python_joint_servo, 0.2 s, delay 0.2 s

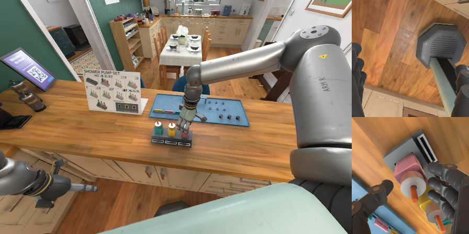R joints 113 31 -124 105 -61 17 30, 509 -162 1060, -5 6 -100, -66 75 8, 49, tips 0 -34 145, 23 32 147, 0 33 146, -23 32 147. L joints 125 85 -134 143 -82 -6 -124, 299 361 1038, 0 0 -100, 0 -100 0, 126, tips 0 76 145, 23 -74 147, 0 -74 147, -23 -74 147. Torso joints 864. Base. Camera 132 -16 1589, 65 -14 -75, -22 -98 0
right.servo_j([1.969, 0.549, -2.171, 1.839, -1.069, 0.292, 0.529])
right.gripper.move(0.049)
right.move_thumb(0.000, -0.034, 0.145)
right.move_index(0.023, 0.032, 0.147)
right.move_middle(0.000, 0.033, 0.146)
right.move_ring(-0.023, 0.032, 0.147)
left.servo_j([2.183, 1.488, -2.342, 2.496, -1.436, -0.104, -2.159])
left.gripper.move(0.126)
left.move_thumb(0.000, 0.076, 0.145)
left.move_index(0.023, -0.074, 0.147)
left.move_middle(0.000, -0.074, 0.147)
left.move_ring(-0.023, -0.074, 0.147)
torso.move(0.864)
base.move(0.000, 0.000, 0.000)

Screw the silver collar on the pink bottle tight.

right.servo_j([1.988, 0.468, -2.208, 1.802, -1.082, 0.330, -0.390])
right.move_ring(-0.023, 0.032, 0.146)
